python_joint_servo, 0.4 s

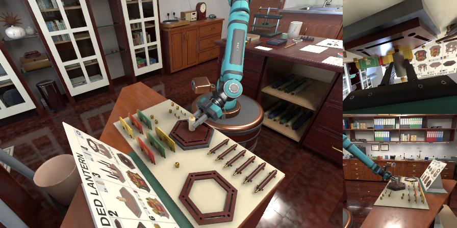R joints -25 3 131 -103 41 130, 713 145 75, 85 -31 -42, 34 94 0, 26. Base. Camera 1198 474 546, -59 -55 -58, -65 76 -5
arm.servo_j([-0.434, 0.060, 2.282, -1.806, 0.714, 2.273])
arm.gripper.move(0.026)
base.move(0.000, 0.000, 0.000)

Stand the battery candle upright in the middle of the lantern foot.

arm.servo_j([-0.433, 0.065, 2.284, -1.817, 0.716, 2.285])
arm.gripper.move(0.000)
